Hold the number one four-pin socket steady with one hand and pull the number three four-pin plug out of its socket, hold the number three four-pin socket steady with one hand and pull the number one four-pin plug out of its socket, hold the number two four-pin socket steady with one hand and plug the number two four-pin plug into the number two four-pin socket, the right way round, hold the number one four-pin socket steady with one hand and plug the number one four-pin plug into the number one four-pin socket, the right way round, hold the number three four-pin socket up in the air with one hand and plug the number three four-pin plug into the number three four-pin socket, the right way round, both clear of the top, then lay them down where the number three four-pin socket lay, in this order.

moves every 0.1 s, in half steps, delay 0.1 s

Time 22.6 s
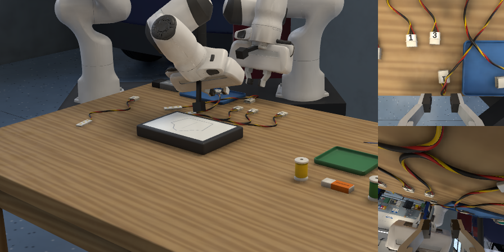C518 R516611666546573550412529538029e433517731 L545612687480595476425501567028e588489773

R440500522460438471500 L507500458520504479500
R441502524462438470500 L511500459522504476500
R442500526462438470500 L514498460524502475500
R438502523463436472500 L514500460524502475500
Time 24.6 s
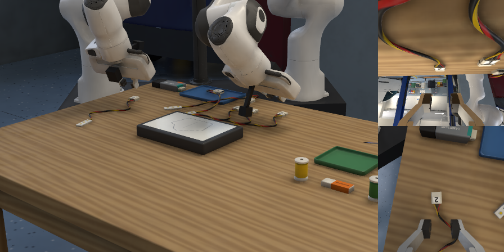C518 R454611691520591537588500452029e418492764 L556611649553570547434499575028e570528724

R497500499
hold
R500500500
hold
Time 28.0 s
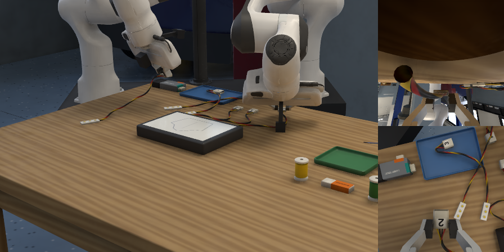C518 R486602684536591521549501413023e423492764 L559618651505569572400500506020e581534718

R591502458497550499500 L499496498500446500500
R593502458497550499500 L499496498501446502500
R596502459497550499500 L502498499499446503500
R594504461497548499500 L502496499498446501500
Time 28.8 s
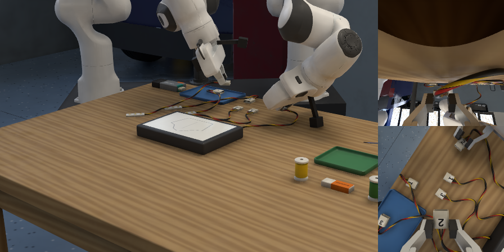C518 R527606667540591491475501403023e437505745 L559617650450569553428501431020e591519725

R587552464497542499500 L500498500498462501500
R580552467496540500500 L502498499497476499500
R560542478496530500500 L500498500499488498500
R540528486496518500500 L500498500500494500500
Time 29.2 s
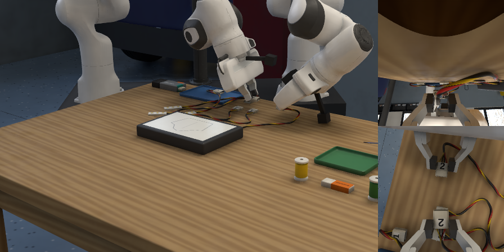C518 R544616660536591479449501414023e454516741 L559616650441570541444500417020e592514729

R518514491497510499500
R507510497
R501504497500502500500
hold
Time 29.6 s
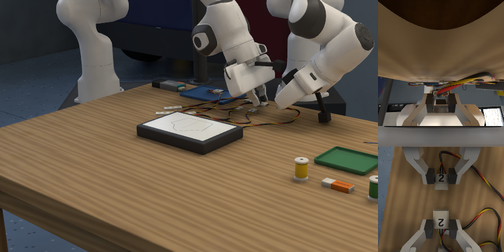C518 R547617659535591477445500417023e457519741 L559616650440569540445500417020e592514729

hold
hold
hold
R512498493497502499500
R524496486497506499500
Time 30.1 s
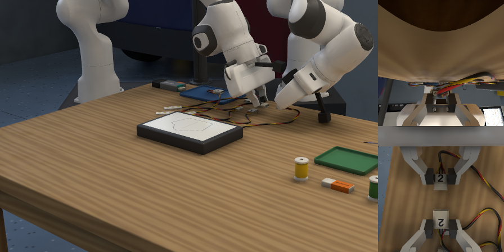C518 R547617658535590476444500417023e458519741 L559616650440569540444500417020e592514729

R528496484
R524498484 L501500502
R518500486
R514500492 L500500500
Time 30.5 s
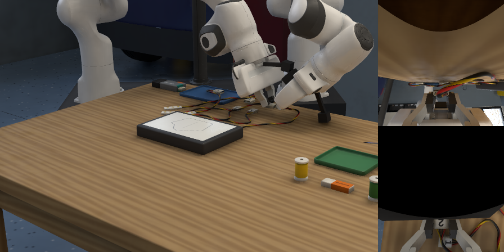C518 R553617655535590475442500418023e461523740 L559616650440569540444500417020e592514730

R511496495 L494500502
R507494495499500498500 L490502506503502501500
R506494498 L488502507
hold
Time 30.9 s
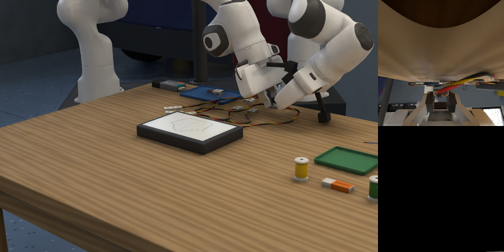C518 R554617654535591475442500418023e461524740 L559616650440569540444500417020e592514729

hold
R507494497497496497500 L488502507
R508492494497494497500 L486502508
R512490493497496497500 L480502510
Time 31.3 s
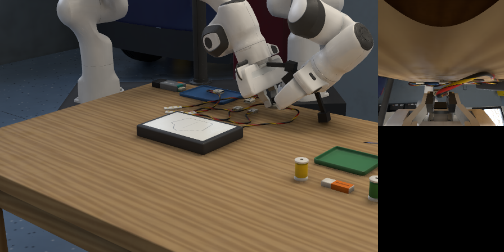C518 R554617654535590476444500417023e461524739 L559616650440570540444500417020e592514730

R515490494 L479504513503504503500
R517488495 L476504516
R519488492496498495500 L474504515
R519490492 L474504515503504503500
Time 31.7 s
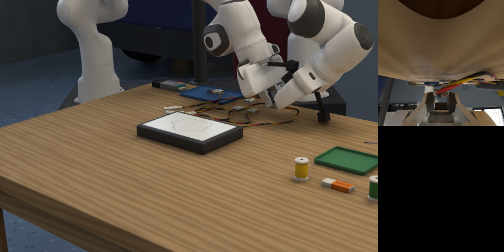C518 R555616653535590476445499417023e461525739 L558616651441569540444500417020e592514730

hold
R513498495499500498500 L487506510502502504500
R507504495 L495504504500498500500
R503508497500500500500 L502504499
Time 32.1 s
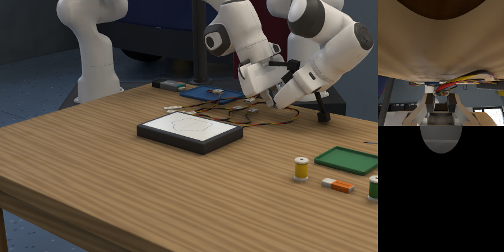C518 R556616653536590476445499417023e461525739 L559616650441570540444500417020e592514730

R497508497 L501502497500498500500
L506500498
hold
L504498498
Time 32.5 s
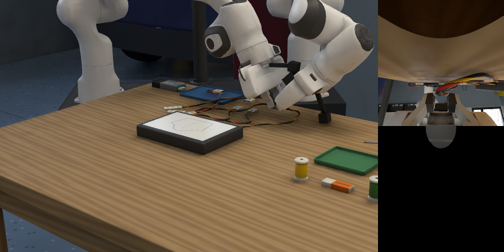C518 R556617653536590476445500416023e462526739 L559617650440569540445500417020e592514729

hold
R497504499501502502510
R498502501500500500505 L502498499
R500500500 L501500502
hold
R500496504 L500500500
R480492515
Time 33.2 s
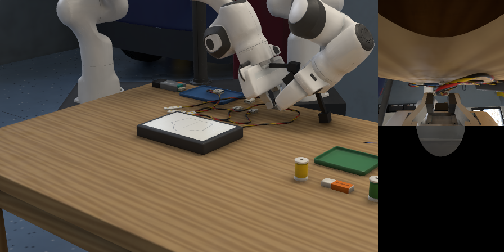C518 R556617653536590476445500416028e461526739 L559617650440570540445500417020e592514729

R459486526 L500498500500504500500
R432476530 L500494500500514500500
R415470530504502498500 L502490499500528500500
R412472527519518494500 L499490503500544500500
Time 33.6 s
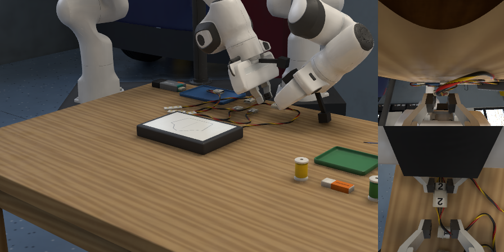C518 R544613658536590476445500417028e453514743 L560616650443570544438500421020e592516728

R419482529539534490500 L499492503500558500500
R430490529554546489500 L499498503502564499500
R437496526561554490500 L499500503502564499500
R444498527566558492500 L501502502502564499500
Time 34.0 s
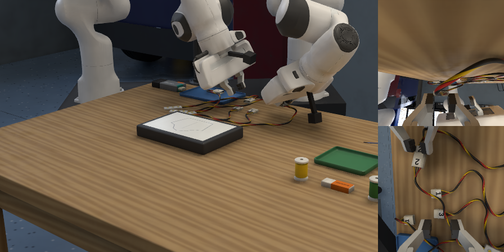C518 R527609665539592493425527440028e442506746 L560614651468570564411500455020e589525722

R442498526568558496500 L499500503502564499500
R440498527567556501500 L497500503502564499500
R442496528568554507500 L499502503502566499500
R442496526567554511500 L502502504502566499500
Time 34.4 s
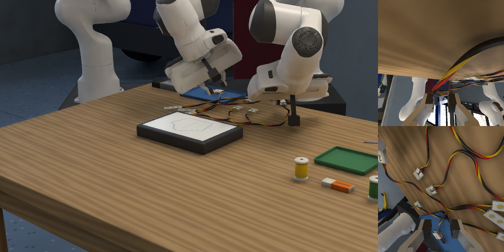C518 R515609671544588519411545497028e436504746 L560614651501570572400499502020e582532718

R441498524569552515500 L499500503499566498500
R441496524570548519500 L499500503499564498500
R445496525567544520500 L497502503499564498500
R456498520553534519500 L500502504499564498500
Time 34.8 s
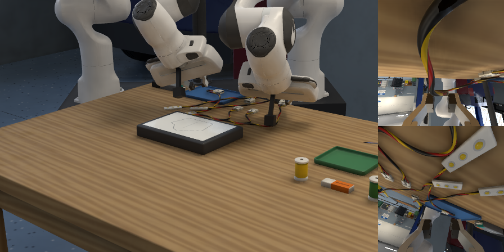C518 R502609676546577544416521550028e432505744 L560615651535569563413499550020e575531721

R469498515538522515500 L497504503498560501500
R485498506520510507500 L499516503498550501500
L501526502499538498500
L499528503500528500500
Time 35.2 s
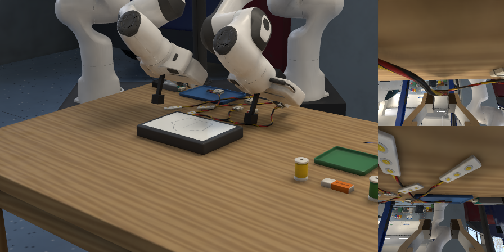C518 R496608679547570555424500565028e431506742 L560617652558569543441500580020e572525726

R499502498500500500500 L499526503498522501510
L501514502498512501508
hold
R500500500
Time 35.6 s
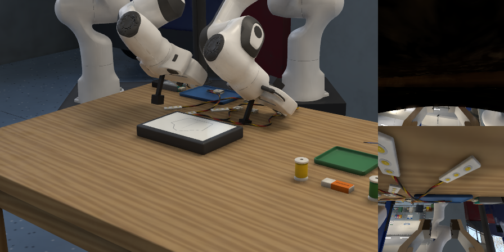C518 R496608679547570555424500565028e431506742 L560621652563569535452500588029e571524727

L500502500
hold
hold
hold
